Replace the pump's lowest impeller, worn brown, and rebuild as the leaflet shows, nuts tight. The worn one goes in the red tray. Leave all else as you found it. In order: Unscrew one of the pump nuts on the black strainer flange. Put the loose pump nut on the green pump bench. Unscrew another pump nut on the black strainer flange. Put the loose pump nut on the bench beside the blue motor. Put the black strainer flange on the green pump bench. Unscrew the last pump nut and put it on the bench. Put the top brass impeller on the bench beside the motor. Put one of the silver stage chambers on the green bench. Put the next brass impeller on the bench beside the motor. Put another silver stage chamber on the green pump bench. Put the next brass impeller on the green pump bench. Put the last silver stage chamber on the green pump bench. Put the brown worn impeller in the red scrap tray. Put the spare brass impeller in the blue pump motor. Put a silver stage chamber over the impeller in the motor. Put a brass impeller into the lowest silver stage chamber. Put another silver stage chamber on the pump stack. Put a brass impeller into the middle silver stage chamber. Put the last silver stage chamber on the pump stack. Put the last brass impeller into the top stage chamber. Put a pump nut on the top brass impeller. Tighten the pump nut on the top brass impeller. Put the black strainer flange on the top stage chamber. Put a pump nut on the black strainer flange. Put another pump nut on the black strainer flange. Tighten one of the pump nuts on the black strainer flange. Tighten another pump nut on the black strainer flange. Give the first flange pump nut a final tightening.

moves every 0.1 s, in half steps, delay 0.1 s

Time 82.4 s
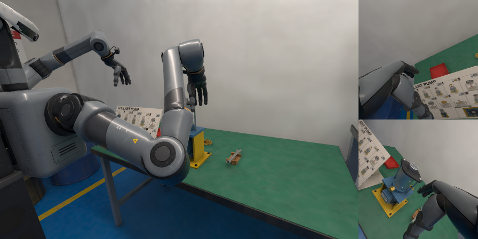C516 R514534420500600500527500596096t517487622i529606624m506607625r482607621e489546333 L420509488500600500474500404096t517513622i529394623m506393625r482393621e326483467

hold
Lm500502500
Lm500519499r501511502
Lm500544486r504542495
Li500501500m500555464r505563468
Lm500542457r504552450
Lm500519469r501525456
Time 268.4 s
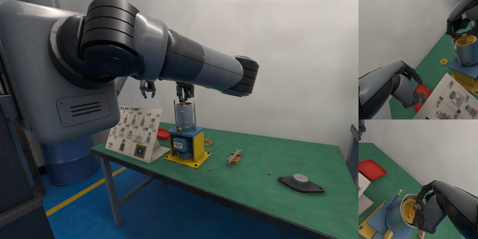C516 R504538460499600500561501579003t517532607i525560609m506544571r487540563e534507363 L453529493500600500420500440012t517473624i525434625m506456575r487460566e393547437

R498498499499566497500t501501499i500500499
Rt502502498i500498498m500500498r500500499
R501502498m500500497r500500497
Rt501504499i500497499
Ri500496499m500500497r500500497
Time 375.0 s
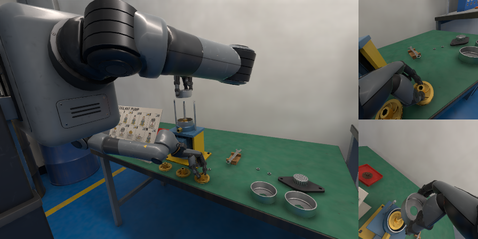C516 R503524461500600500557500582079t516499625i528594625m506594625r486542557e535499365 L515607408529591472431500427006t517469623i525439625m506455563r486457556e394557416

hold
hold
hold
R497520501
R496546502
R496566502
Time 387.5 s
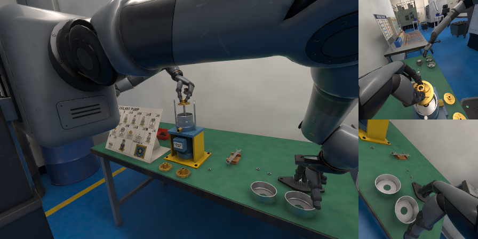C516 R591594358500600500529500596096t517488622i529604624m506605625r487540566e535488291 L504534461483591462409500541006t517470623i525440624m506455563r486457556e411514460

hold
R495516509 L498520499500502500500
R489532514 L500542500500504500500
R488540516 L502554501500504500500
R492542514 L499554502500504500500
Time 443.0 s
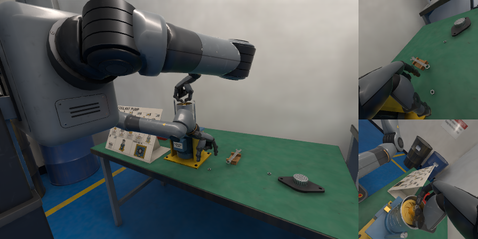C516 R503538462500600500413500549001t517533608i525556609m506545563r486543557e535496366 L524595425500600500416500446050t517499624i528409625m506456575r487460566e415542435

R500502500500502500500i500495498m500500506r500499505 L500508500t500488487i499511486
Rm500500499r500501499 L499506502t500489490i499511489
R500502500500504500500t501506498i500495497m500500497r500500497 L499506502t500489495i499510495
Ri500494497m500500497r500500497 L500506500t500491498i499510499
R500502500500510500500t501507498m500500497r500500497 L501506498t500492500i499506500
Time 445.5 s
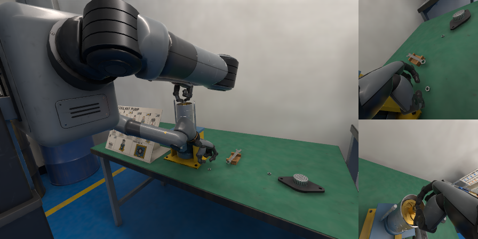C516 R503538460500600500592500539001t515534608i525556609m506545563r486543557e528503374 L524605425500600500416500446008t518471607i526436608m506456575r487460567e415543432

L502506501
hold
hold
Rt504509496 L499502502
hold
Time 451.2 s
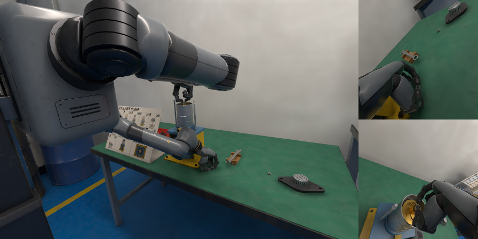C516 R503538461500600500588500547005t517531607i525561609m506544569r487541562e528503373 L526614424500600500415500447001t517467607i525443609m506456565r487458557e418545427

R504500500499384502500m500499505e552480419
R504500500499382502500
R501500503499384502500t500501500m500500501
R499500506499386502500r500500501e519468465
R499498506501392503500
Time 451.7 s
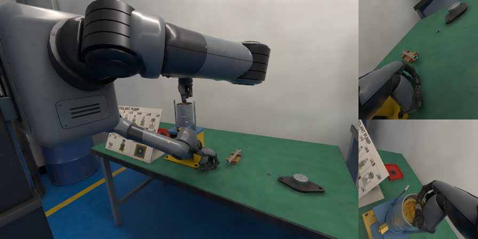C516 R503538461501600499502501600005t517531607i525561609m506544574r487540566e539499356 L526614424500600500415500447001t517467607i525443608m506455563r486458557e418545427

R500496504501400503500m500500501
R500498504501402503500t500499500i499495500
R498496503500400504500
R495496504500410504500i499494500
R496498502499448502500t501502499i500498498
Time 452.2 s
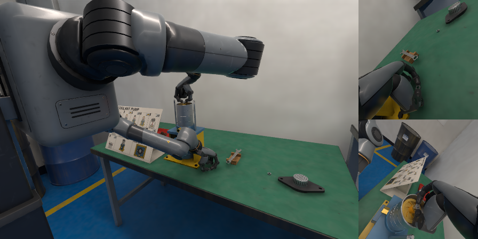C516 R503538462501600500421500561004t517531608i525558610m506544575r487540567e538495361 L526614424500600500415500447001t517467607i525443609m506455563r486458557e418545427

Rt501505498i500497497m500500498r500500498
R502498497500502500500t501508497i500496496m500500497r500500497
Rt501505499i500496498
Rt501505499m500500497r500500497
Rt501505499i499494498m500500497r500500497
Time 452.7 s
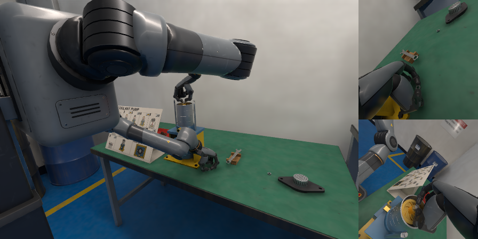C516 R503538462500600500413500550001t517533607i525557608m506544572r487540564e536495365 L526614424500600500415500447001t517467607i525443609m506455563r486458557e418545427

Rt501506498i499494497m500500497
Rt501507497i499493496m500500497r500500497
R501502498500514500500
R504504498500552500500t502508497i500492496m500500497r500501497e521490461
R507504497500586500500
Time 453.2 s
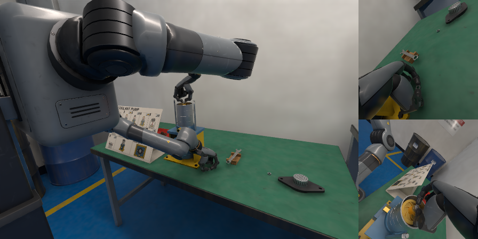C516 R503538462501600500419500558000t516533607i525557609m506544568r487540560e536495364 L526614424500600500415500447001t517467607i525443609m506455563r486458557e418545427

R506504494500596500500m500500497r500501498
R505506496500596500500e513508463
R503506495501598498500
R503506495503602499500m500501498r500501499
R503506495503604499500
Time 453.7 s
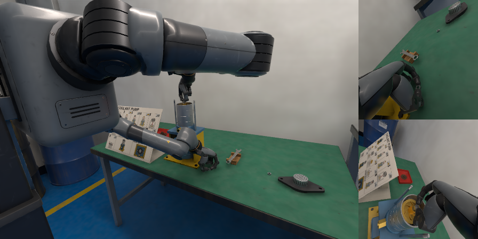C516 R504537461501600499494501600000t516534607i525557609m506544565r487542557e541494354 L526614424500600500415500447001t517467607i525443609m506455563r486458557e418545427

R500506496503610499500
R500506496501616498500
R499504497500620500500
R499504497501606498500t501505498i499495498
R498504499501562498500t500501500i500499500e467506546
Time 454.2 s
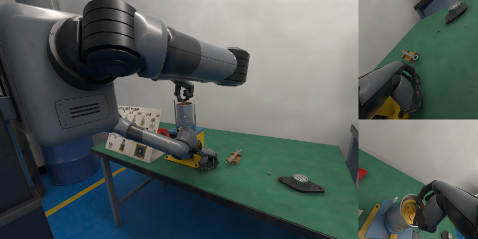C516 R504538460500600500584500555001t516534607i525557609m506545563r486542556e533500367 L526614424500600500415500447001t517467607i525443609m506455563r486458557e418545427

R500504500500506500500t500499500i500501500
R503504502498444499500i500502500
R503504502497402501500t500497500i500503500
R503504502497384501500t500498500i500503500e548484417
R502502504499382502500t500498500
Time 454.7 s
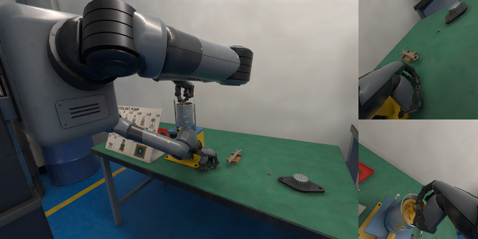C516 R504538460500600499561501579004t516532607i525559609m506545563r486542556e535500365 L526614424500600500415500447001t517467607i525443609m506455563r486458557e418545427

R500500504501388503500t501500500
R498498503501392503500i500501500m500500501r500500501e518464467
R500496504501398503500m500499505r500499505
R500496504501402503500
R498498503501402503500t500505500i500499499m500499510r500498509
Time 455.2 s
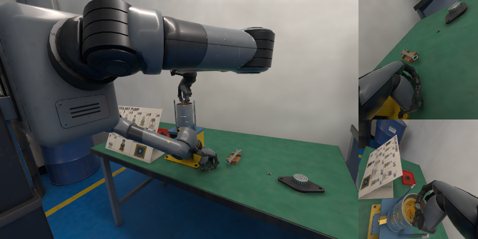C516 R504538461501600499466502594005t517531607i525562609m506544566r487542559e541492354 L526614424500600500415500447001t517467607i525443609m506455563r486458557e418545427

R495496504501400503500m500500508
R495496504501408503500
R496496502501442503500t500503500
Rt501500499i500498499
R497498501500500500500t501502499i500497499m500500498r500500498
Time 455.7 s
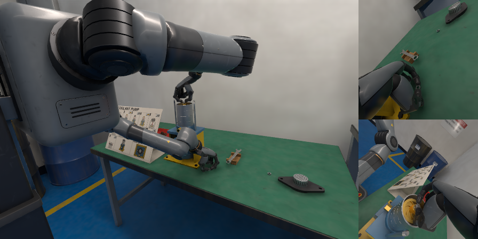C516 R503538461500600500413500549001t517535608i525561609m506544575r487540567e536494364 L526614424500600500415500447001t517467607i525443609m506455563r486458557e418545427

R497500501500510500500m500500497r500500497
R502502501500544500500i500497499
R503504499498578499500t501503498m500500497r500500497e526484446
R504504498500594500500m500500497
R504504498502596501500t501504499i500496499m500500497r500501498e516498458
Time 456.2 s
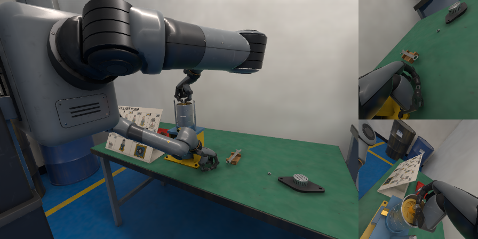C516 R504538461501600499439501579000t517535607i525559608m506544571r487540563e539492359 L526614424500600500415500447001t517467607i525443609m506455563r486458557e419544427

R502504497503594499500i500496498m500500497r500501498
R502504497501598498500t501505499i500495498m500500497r500501498
R501504498501602498500t501506498i500494497m500500497r500500497
R501504498503608499500r500501497
R501504498503614499500t501507497i500493496m500501498
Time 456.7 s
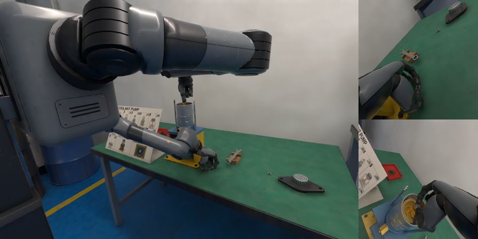C516 R504538460500600499526501597000t517535607i525559608m506544566r487541560e540493355 L526614424500600500415500447001t517467607i525443609m506455563r486458557e419544427

R501504498501616498500
R500502500501614498500t501506498i500494497m500501498r500501499
R500502500499580497500t501503499i500498499m500499500r500500499e458510561
R502502501499532497500t501500500i500501500m500499501r500500501
R503502502498470499500t501499500i500502500r500499501
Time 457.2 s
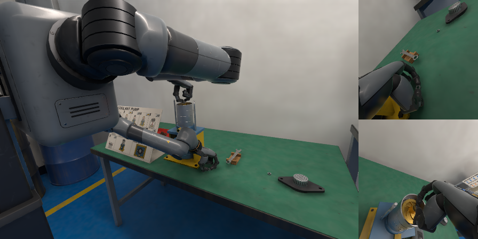C516 R503538460500600500591500541000t517535607i525558608m506544565r486542557e530499372 L526614424500600500415500447001t517467607i525443609m506455563r486458557e419544427

R507504504498416499500t500498500
R508504502497388501500t500499500e551484416
R506502501499382502500e544478421
R502500504501384503500
R500500504501390503500e520474456
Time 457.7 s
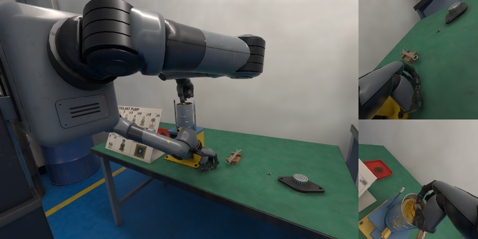C516 R504538460501600499530501595003t517533607i525560608m506544566r487542558e539495359 L526614424500600500415500447001t517467607i525443609m506455563r486458557e418544427

R500498504499398502500
R500498504501404503500
R500498504501406503500t500502500i500501500m500500509r500499508
R500498504501404503500t500501500
R498498503499402502500t500503499i500497499r500499506
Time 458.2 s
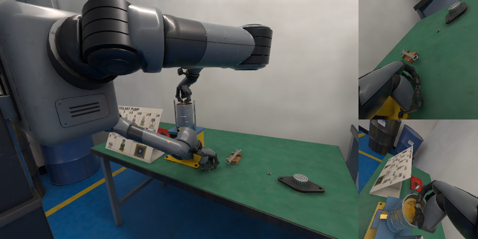C516 R504538461501600500442501581002t517534607i525561609m506543570r487541562e541490356 L526614424500600500415500447001t517467607i525443609m506455563r486458557e419544427

R496496502501422503500t501505498i500494498m500500499r500500499
R496496502501462503500t501507497i499493497m500500497r500500497
R497498501500490500500t501504499i500497499
R498500499t501505498m500500497r500500497
Rt501506498i500496498m500500497r500500497
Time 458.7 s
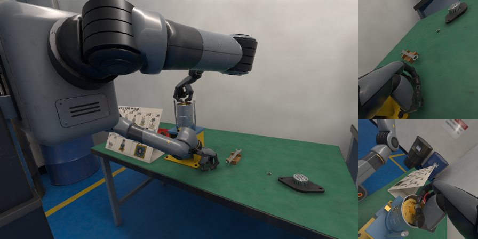C516 R503538462500600501413500548000t517535607i525558608m506544571r487540563e536493365 L526614424500600500415500447001t517467607i525443609m506455563r486458557e419544427

R500502500498522499500t501507497i499495498m500500497e509490485
R503502499498562499500i499494497m500500497r500500497
R506504499500590500500t502508497m500500497
R504504498502594501500m500500497r500501498
R504504498503592499500m500500497r500501498e513504463
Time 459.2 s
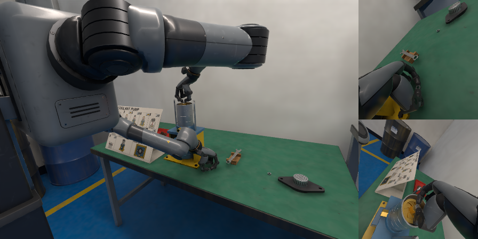C516 R504538461501600499445501583000t517535607i525559608m506544566r487541559e540490358 L526614424500600500415500447001t517467607i525443609m506455563r486458557e418544427

R503504499501594498500m500501498
R503504499500600500500
R503504499503604499500r500501499
R503504499503610499500
R501504498501618498500e467514569
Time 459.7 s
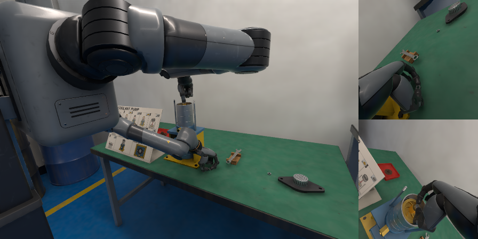C516 R504538460500600500533500595000t517535607i525559608m506545564r487542557e540492356 L526614424500600500415500447001t517467607i525443609m506455563r486458557e418544427

R501504498501620498500
R501502498501606498500t501505498i500496498
R503502499499562497500t500501500i500499500
R503502502498508499500t500499500i500501500
R505504503498446499500t500498500i500502500e528486461
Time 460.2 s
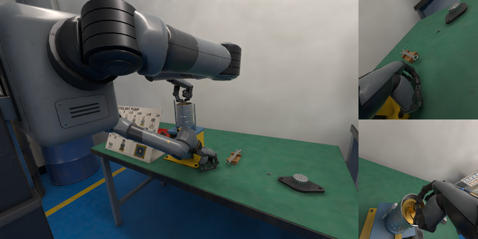C516 R503538460500600500591500541000t516535607i525558609m506545564r486542556e530496373 L526614424500600500415500447001t517467607i525443609m506455563r486458557e418545427

R507504504497400501500t501498500
R508504502497384501500
R506502501499384502500e537484424
R502502504499390502500
R500500504499396502500m500500501r500500501e514470469
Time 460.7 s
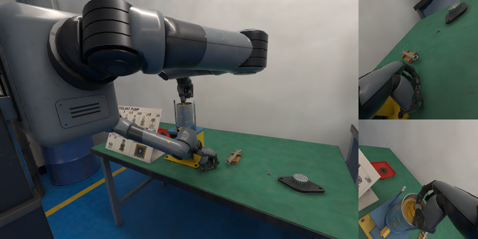C516 R504538460501600499523501597004t517532607i525560608m506545564r486542556e540493357 L526614424500600500415500447001t517467607i525443609m506455563r486458557e418544427

R500498504501402503500t500499500m500499505r500499505
R501496506501406503500m500499505
R500498504501406503500t500504500m500499510r500498509
R498498503501406503500t500505500
R496496502499406502500e471532559
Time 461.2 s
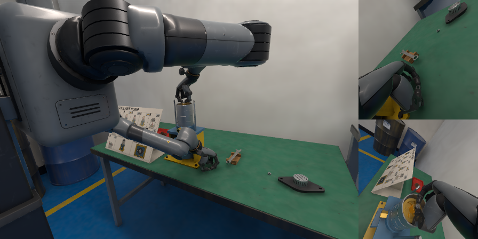C516 R504538461501600500438501578002t517534607i525561609m506543572r487540564e540489356 L526614424500600500415500447001t517467607i525443609m506455563r486458557e418545427

R494496501499432502500t500499500
Rt501501499i500497499m500500499r500500499
Rt501502498m500500497r500500497
R500502500500504500500t501503498i500497499
R502502501500532500500t501503499m500500497r500500497
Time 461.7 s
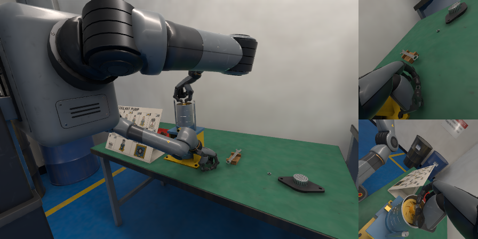C516 R503538461501600500413500550000t517535607i525559608m506544573r487540565e536493365 L526614424500600500415500447001t517467607i525443609m506455563r486458557e418545427

R503502499500570500500t501504499i500498499m500500497r500500497
R504502498500590500500i500497499m500500497
R504504498503592499500t501505498i500496498m500500497r500501498e519478458
R503504499503588499500t501505498i500495498m500500497r500501498
R501504498500590500500t500506498i499494498m500500497r500501498
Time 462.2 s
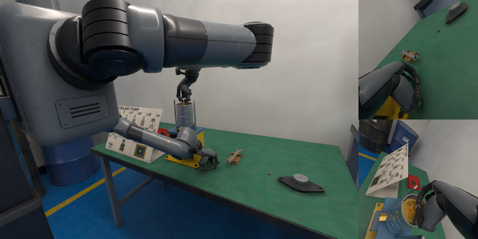C516 R504538461501600500464500593000t518535607i525559608m506544569r487541561e541490355 L526614424500600500415500447001t517467607i525443609m506455563r486458557e418544427

R501504498500598500500t501507497i500494497m500500497r500501497
R501504498501604498500t501507497
R501504498501610498500e479512550
R501504498501616498500m500501498r500501498
R501502498502618497500
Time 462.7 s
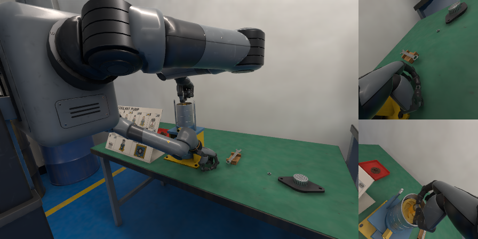C516 R504538460499600500555501583000t517535607i525559608m506544565r487542558e539492359 L526614424500600500415500447001t517467607i525443609m506455563r486458557e418544427

R501502498500600496500t501504498i500496498m500500499r500500499e452514574
R502502501499556497500t500501500i500499500m500499501r500499501
R503502502498500499500t500499500i500501500
R506502501497440501500t500498500i500502500
R508504502497400501500e547482428
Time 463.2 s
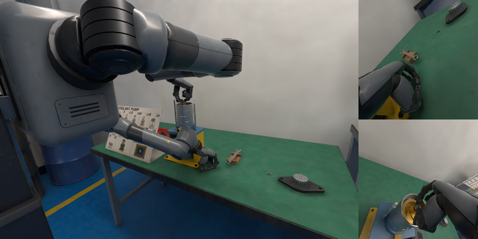C516 R503538460500600500587500550000t517534607i525559608m506544565r487542557e531494372 L526614424500600500415500447001t517467607i525443609m506455563r486458557e419544427

R505504503498384499500t500499500e546482418
R505502503500382500500
R502500504499390502500t501501500e523476446
R500498504499398502500t501500500m500500501r500500501
R500496504501404503500m500500502r500500502e505470491
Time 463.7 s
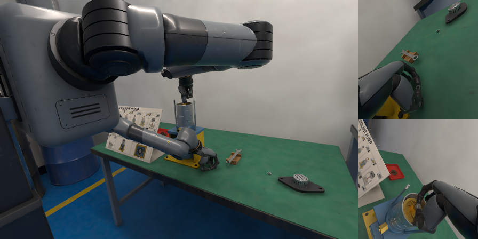C516 R504539461501600499502501600003t517533607i525560608m506543565r487542558e541489355 L526614424500600500415500447001t517467607i525443609m506455563r486458557e418545427

R500498504501408503500m500500502
R500498504499410502500t500504501i500501501m500500509r500499508
R498496503499406502500e481524547
R496496502499406502500t500504500r500499506e472542558
R496498502501432503500t500500499i500498499
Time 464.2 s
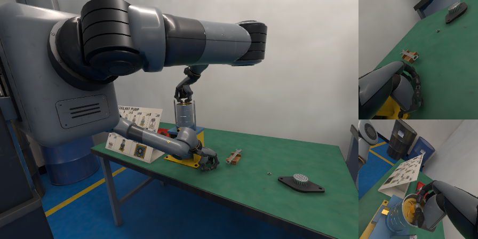C516 R504538461501600500425501566001t517535608i525561609m506543574r487541565e539488359 L526614424500600500415500447001t517467607i525443609m506455563r486458557e418545427

R496500502501470503500t500501498i499496498m500500498r500500498
R497500501m500500497r500500497
Rt501503499i500497499m500500497r500500497
Rm500500497r500500497
R502502501498530499500t501504499
